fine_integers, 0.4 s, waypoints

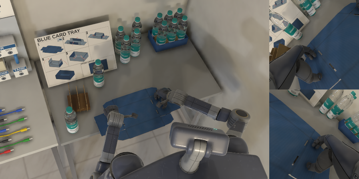R 574 -99 17, 0 0 -100, 96 28 1, 56, tips 15 12 124, 24 83 125, 6 83 125, -10 40 66, -21 39 60. L 514 177 17, 0 0 -100, -100 1 0, 56, tips 16 -11 124, 24 -83 126, 6 -81 125, -10 -40 66, -21 -40 60. Base. Camera -326 345 1635, 52 -16 -84, -20 -98 7
57438,-9911,1715,18891,25097,94,5574,1509,1239,12395,2400,8296,12509,597,8330,12494,-955,3988,6588,-2140,3865,5993,51366,17663,1737,-22053,22336,-64,5566,1606,-1141,12438,2386,-8301,12551,635,-8112,12518,-969,-3990,6598,-2095,-3951,5956,0,0,0

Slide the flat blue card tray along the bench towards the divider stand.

56947,-10001,1359,18951,25080,1,5807,1536,993,12415,2403,8279,12509,671,8247,12563,-958,3981,6587,-2120,3863,5993,51308,17816,1398,-22020,22365,-9,5655,1368,-1135,12440,2367,-8364,12549,636,-8211,12517,-974,-3980,6590,-2110,-3955,5928,27,12,1
